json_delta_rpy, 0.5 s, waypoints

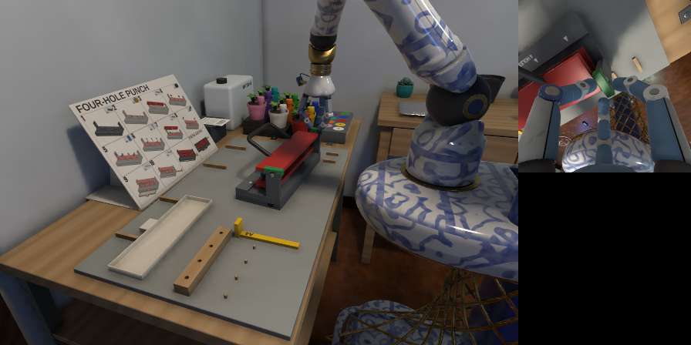R 377 -204 137, 2 0 -100, -92 -39 -2, 25, tips 0 -20 146, 19 10 146, -18 9 146. Base. Camera 209 743 453, 32 -83 -45, -94 -34 -3

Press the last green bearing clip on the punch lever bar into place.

{"arm": {"position": {"x": 0.1, "y": -9.9, "z": 1.8}, "rotation": {"roll": 0.3, "pitch": 1.1, "yaw": 0.0}, "grip": 0.18, "thumb": {"thumb_x": 0.0, "thumb_y": 0.6, "thumb_z": 1.0}, "index": {"index_x": -1.2, "index_y": 0.5, "index_z": 0.0}, "middle": {"middle_x": 0.6, "middle_y": 1.1, "middle_z": 0.7}}, "base": {"forward": -0.1, "left": 0.2, "turn_left": 0.0}}
